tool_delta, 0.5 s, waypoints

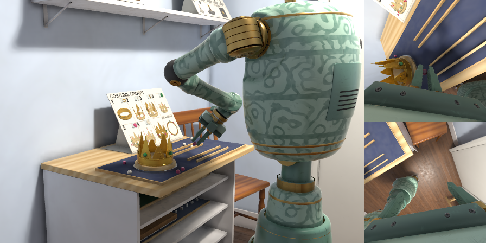R 485 68 1836, 0 100 0, 74 0 67, 110. L 60 342 1554, -64 75 14, 76 65 4, 14. Base. Camera 438, 0 17 99, 100 0 0

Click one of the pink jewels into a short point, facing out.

R500500500 L469475499495478592486 B500500500
